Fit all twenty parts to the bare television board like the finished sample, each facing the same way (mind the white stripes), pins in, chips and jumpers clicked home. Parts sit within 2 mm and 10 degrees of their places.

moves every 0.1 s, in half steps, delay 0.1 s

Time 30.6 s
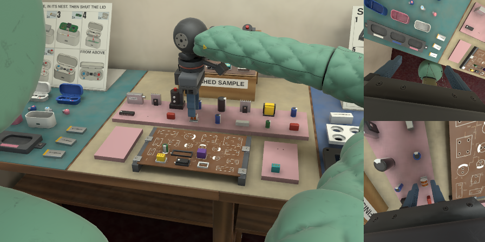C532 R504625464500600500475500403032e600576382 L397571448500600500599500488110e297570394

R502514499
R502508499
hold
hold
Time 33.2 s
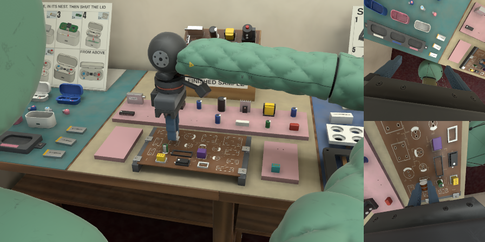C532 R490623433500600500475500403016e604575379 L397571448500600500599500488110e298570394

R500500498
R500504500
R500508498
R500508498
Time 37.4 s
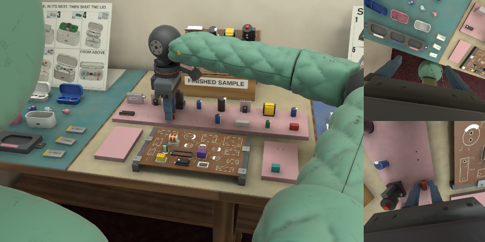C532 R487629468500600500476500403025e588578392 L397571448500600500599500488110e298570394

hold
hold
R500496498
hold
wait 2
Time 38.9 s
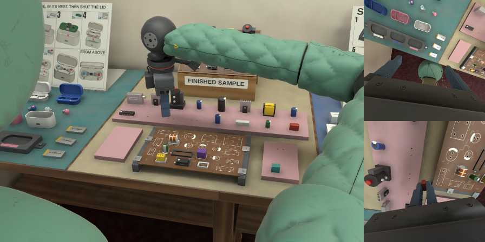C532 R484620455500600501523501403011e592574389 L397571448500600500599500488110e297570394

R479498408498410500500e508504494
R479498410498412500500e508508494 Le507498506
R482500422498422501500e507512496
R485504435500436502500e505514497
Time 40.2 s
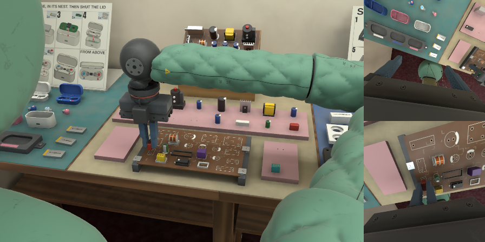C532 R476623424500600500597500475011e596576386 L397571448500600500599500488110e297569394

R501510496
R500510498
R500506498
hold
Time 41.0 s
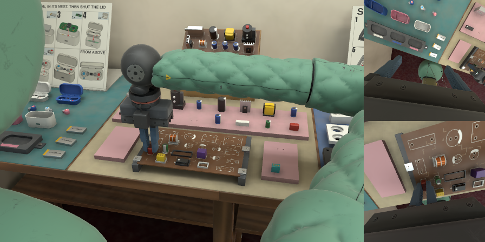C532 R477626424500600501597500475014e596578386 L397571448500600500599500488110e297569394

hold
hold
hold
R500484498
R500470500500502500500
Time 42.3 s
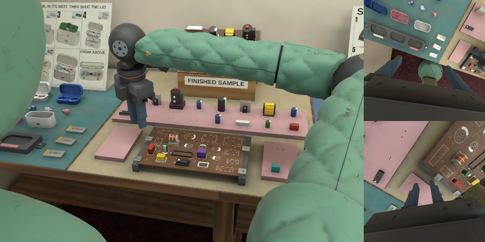C532 R466621449501600500555499417028e583574395 L397571449500600500599500488110e298569394

R460518597502586500500
R461516591502580500500
R468510579504568501500
R478512558504552501500
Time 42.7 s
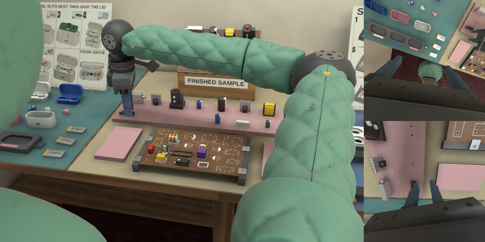C532 R457625470500600499496499400028e567575404 L397571448500600500599500488110e298569394

R488508534502532500500
R497504512502512500500
R500500502502504500500
hold
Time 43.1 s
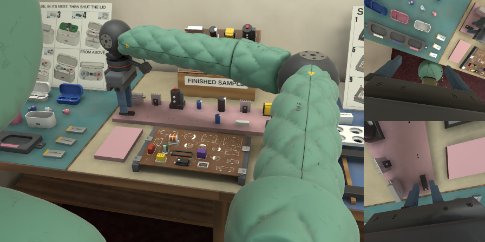C532 R455627477500600500475500403028e560576407 L397571448500600500599500488110e298569394

R500498498
hold
hold
R502500499
R502504499
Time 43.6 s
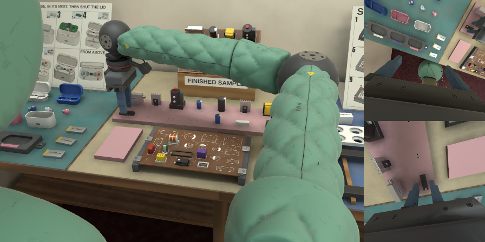C532 R454627477500600500475500403028e560576407 L397571448500600500599500488110e298569394

R503508497
R501508496
R500506498
R500502498
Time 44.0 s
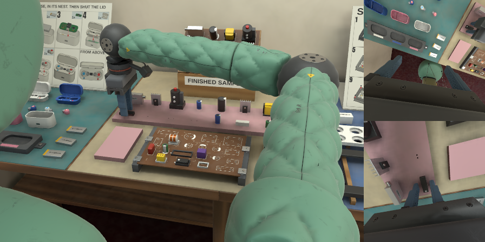C532 R455629477500600500475500403028e560577407 L397571448500600500599500488110e298569394

hold
R502498499500500500472
hold
hold
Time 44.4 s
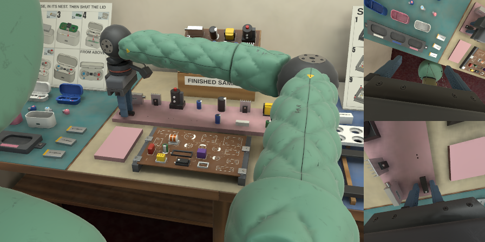C532 R455630477500600500475500403019e560578407 L397571448500600500599500488110e298569394

hold
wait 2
R504482493
R510464486
R525450467
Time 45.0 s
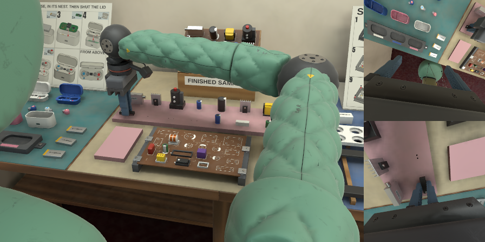C532 R455629477500600500475500403013e560577406 L397571448500600500599500488110e298569394

R540446444
R556456423
R568472405
R580486392
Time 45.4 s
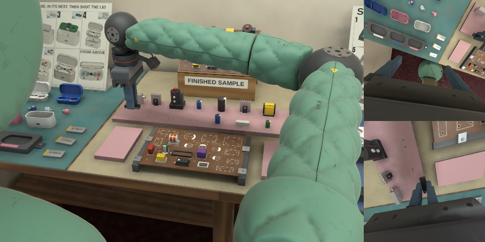C532 R463619466500600501475501403013e572573401 L397571448500600500599500488110e298569394

R584494385
R584498383
R579498387e584504434
R573500396e580506433
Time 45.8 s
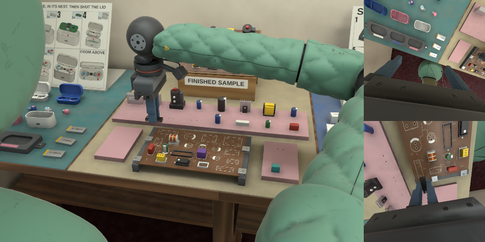C532 R480617442500600501475501403013e594573387 L397571448500600500599500488110e297569394

R563506410e567510438
R547518435
R531528458
R515526479
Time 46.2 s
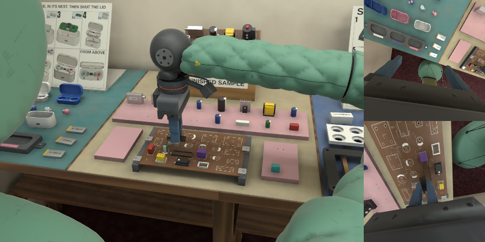C532 R493619423500600501475501403013e609574374 L397571448500600500599500488110e298571394

R506524491
hold
R500502498
hold
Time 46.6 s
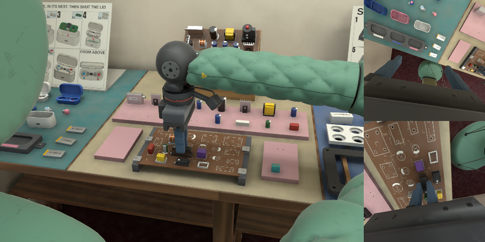C532 R495624420500600500475500403013e611577372 L397571448500600500599500488110e298570394

hold
R500500498
R500502498500502498500
R502504499
R502506499
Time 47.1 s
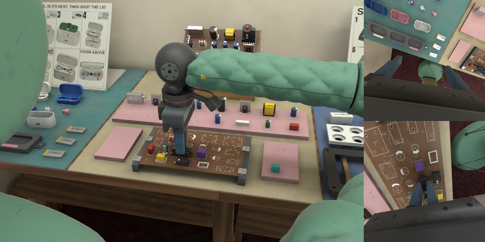C532 R495625420501600500475500403013e611577372 L397571448500600500599500488110e298570394

R500508498
R500508498
R500506498
hold
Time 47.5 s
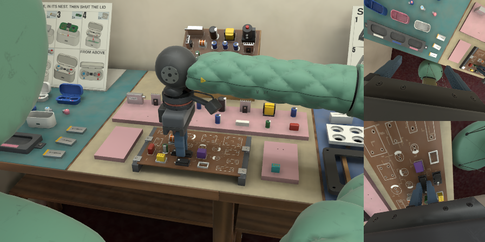C532 R495627420501600500474500403013e611578372 L397571448500600500599500488110e298570394

hold
R500500498
R500496498
R500494498
hold
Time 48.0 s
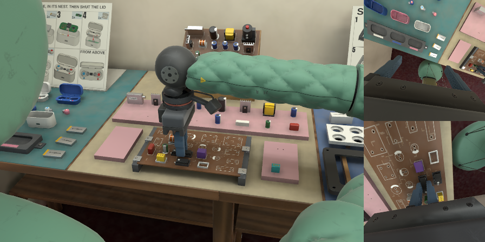C532 R495626420501600500474500403013e611578372 L397571448500600500599500488110e298570394

hold
R500492498
R500488498
R500490498
R502494499
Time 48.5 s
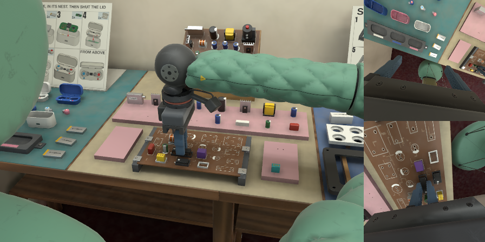C532 R495625420501600500474500403013e611577372 L397571448500600500599500488110e298570394

hold
R500500498
R501504496
R501506496
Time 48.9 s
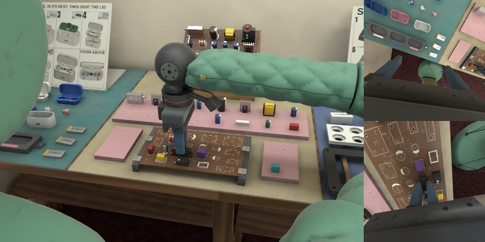C532 R495625421501600500474500403013e611577372 L397571448500600500599500488110e298570394

R502506499
R502508499
R500506498
hold
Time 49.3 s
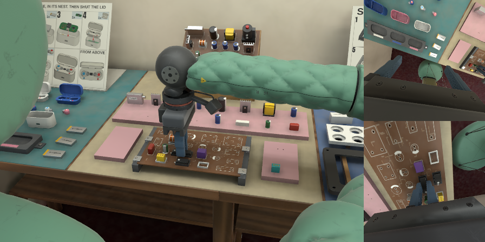C532 R495627420501600500474500403013e611578372 L397571448500600500599500488110e298570394

hold
R500500498
R500496498
R500494498
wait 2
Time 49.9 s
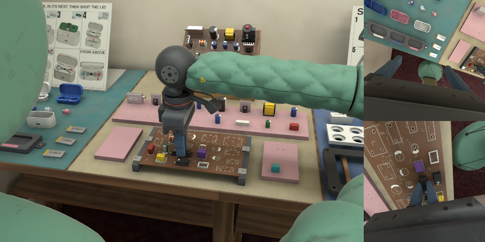C532 R495626420501600500474500403013e611578372 L397571448500600500599500488110e298570394

R500496498
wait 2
R500494498
R502490499
R502490499
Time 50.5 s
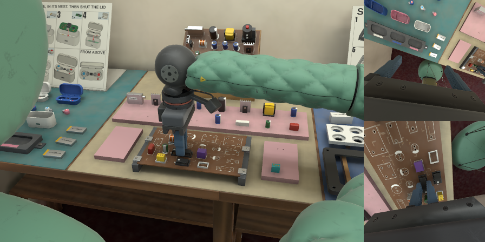C532 R495626420501600500474500403013e611578372 L397571448500600500599500488110e298570394

R501492496
R501498496
R500502498
R502504499
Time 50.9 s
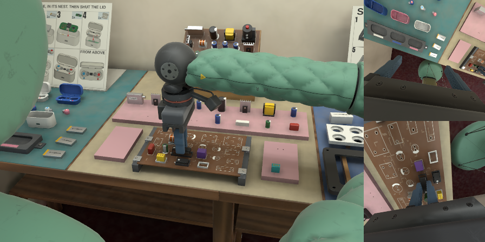C532 R495625420501600500474500403013e611577372 L397571448500600500599500488110e298570394

R502504499
R500508498
R500510498
hold
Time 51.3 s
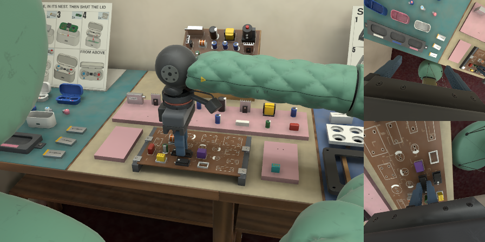C532 R495626420501600500474500403013e611578372 L397571448500600500599500488110e298570394

R500504498500500500500
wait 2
R500500498
R500496498
R500494498
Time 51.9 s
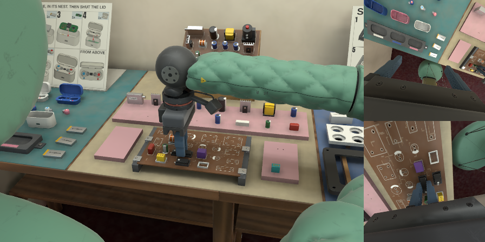C532 R495627420501600500474500403013e611578372 L397571448500600500599500488110e298570394

hold
hold
R500496498
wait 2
R502494499
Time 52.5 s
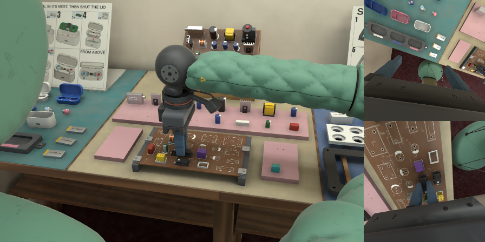C532 R495626420501600500474500403013e611578372 L397571448500600500599500488110e298570394

R502490499
R500490498
R501494496
hold
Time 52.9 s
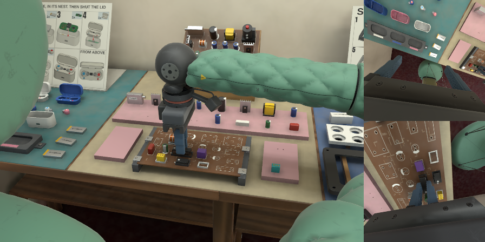C532 R495625421501600500474500403013e611578372 L397571448500600500599500488110e298570394

R502500499
R500504498
R500506498
R500508498
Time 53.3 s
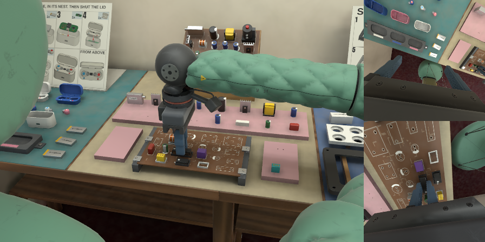C532 R495626420501600500474500403013e611578372 L397571448500600500599500488110e298570394

R502510499
hold
hold
R500500498
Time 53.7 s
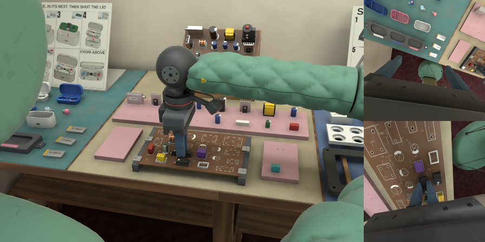C532 R495627420500600500474500403013e611579372 L397571448500600500599500488110e298570394

R500496498
R500494498
hold
R500494498
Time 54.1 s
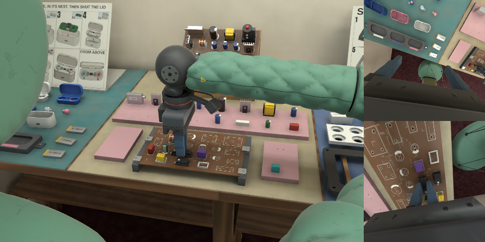C532 R495626420501600500474500403013e611578372 L397571448500600500599500488110e298570394

hold
hold
hold
R502494499
R502490499
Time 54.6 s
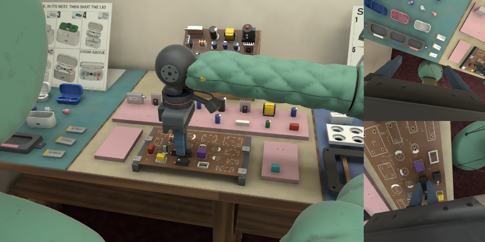C532 R495626420501600500474500403013e611578372 L397571448500600500599500488110e298570394

R501490496e497496505
Re498498501
hold
R502500499
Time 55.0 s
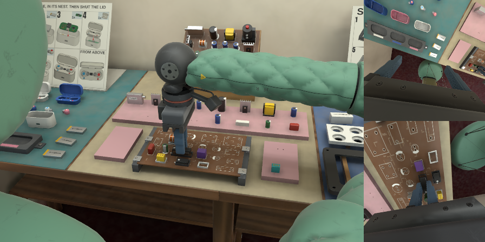C532 R495625420501600500474500403013e611577372 L397571448500600500599500488110e298570394

R502502499
R500506498
R500510498
R500510498
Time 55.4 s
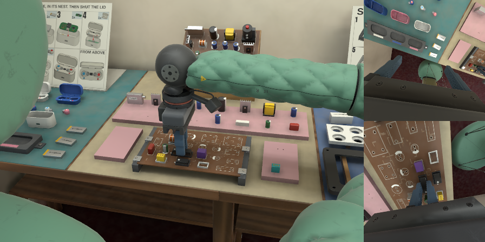C532 R495626420501600500474500403013e611577372 L397571448500600500599500488110e298570394

R500506498
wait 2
R500502498
R500498498
R500494498
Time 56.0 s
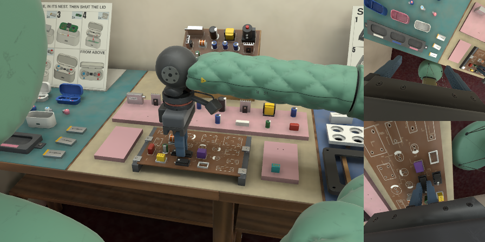C532 R495627420501600500474500403013e611578372 L397571448500600500599500488110e298570394

hold
R500494498
hold
hold
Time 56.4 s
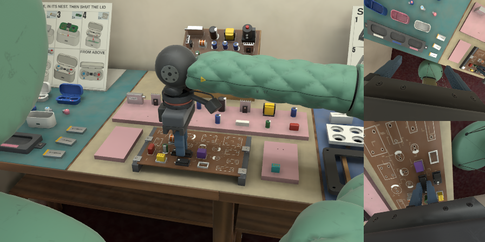C532 R495626420501600500474500403013e611578372 L397571448500600500599500488110e298570394

hold
R500492498
R500490498
R502490499
hold
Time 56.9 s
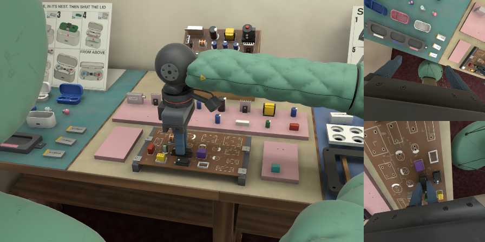C532 R495625420501600500474500403013e611577372 L397571448500600500599500488110e298570394

hold
R501500496
R501504496
R500506498
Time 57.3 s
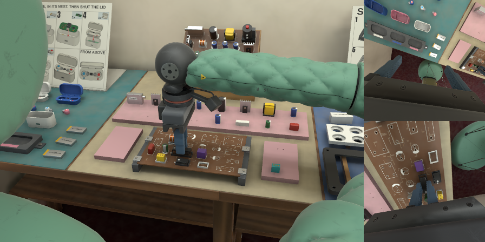C532 R495625420501600500474500403013e611577372 L397571448500600500599500488110e298570394

R500508498
R500510498
R500508498
hold
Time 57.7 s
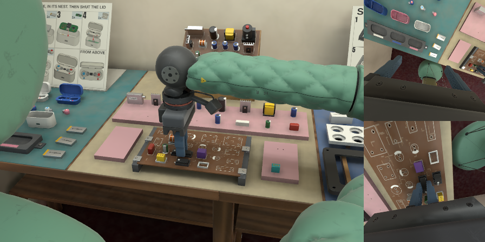C532 R495627420501600500474500403013e611578372 L397571448500600500599500488110e298570394

hold
R500502498
R500498498
R500494498
hold
R500494498
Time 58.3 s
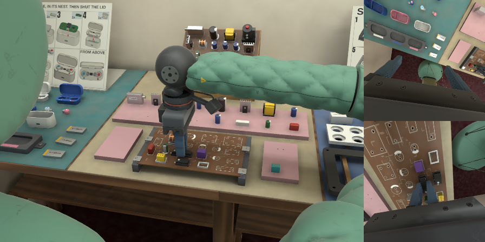C532 R495626420501600500474500403013e611578372 L397571448500600500599500488110e298570394

hold
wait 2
R500498498
R500500498501500502515
R500500498501500502508
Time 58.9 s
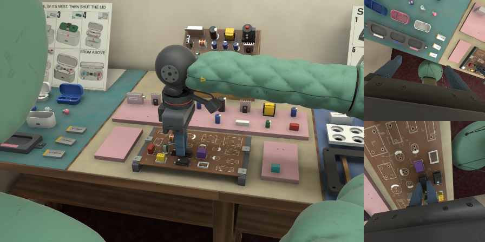C532 R495626420501600500474500403013e611578372 L397571448500600500599500488110e298570394

R500500498500500500500
hold
hold
hold
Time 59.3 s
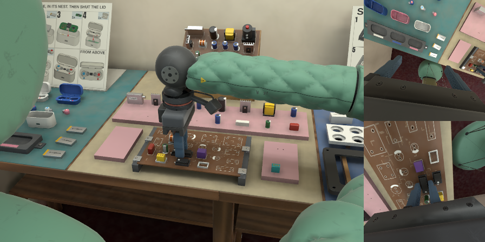C532 R495627421501600500474500403021e611578372 L397571448500600500599500488110e298570394

R503494497
R503494497501498502479
hold
R502498499500500500500
hold
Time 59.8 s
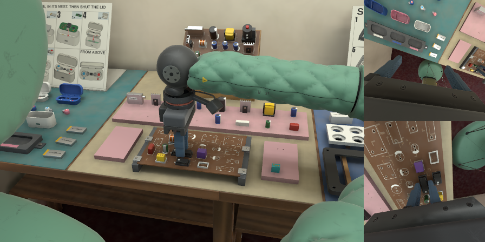C532 R495626420500600500475500403017e611578371 L397571448500600500599500488110e298570394

hold
hold
R500494498
R500490498
R500490498500498500500
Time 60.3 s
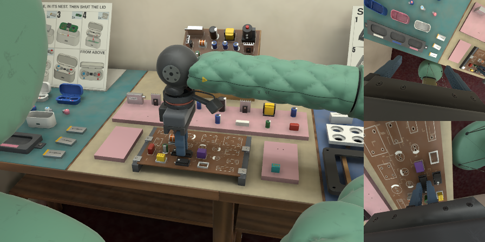C532 R495626420500600500475500403013e611578371 L397571448500600500599500488110e298570394

R501494496
hold
R502500499
R502504499
